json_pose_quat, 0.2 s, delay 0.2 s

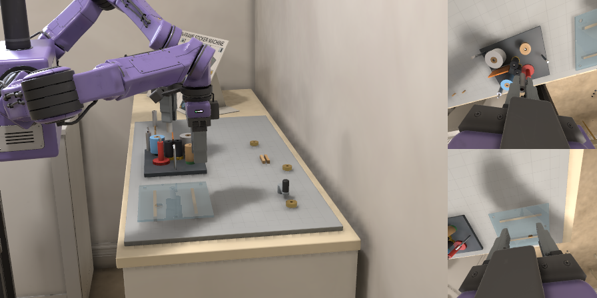R 443 -342 144, 0 0 -100, -10 -99 0, 58. L 415 -55 152, 0 1 -100, -58 -82 0, 14. Base. Camera 230 -1585 574, 20 93 -32, 98 -22 -2
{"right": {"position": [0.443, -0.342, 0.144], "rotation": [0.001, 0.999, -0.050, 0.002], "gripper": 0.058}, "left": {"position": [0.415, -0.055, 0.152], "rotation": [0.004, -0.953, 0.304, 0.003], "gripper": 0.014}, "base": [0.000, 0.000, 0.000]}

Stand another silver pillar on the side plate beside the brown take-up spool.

{"right": {"position": [0.443, -0.342, 0.143], "rotation": [0.000, 0.999, -0.050, 0.002]}, "left": {"position": [0.415, -0.124, 0.154], "rotation": [0.000, -0.951, 0.308, 0.003], "gripper": 0.007}}
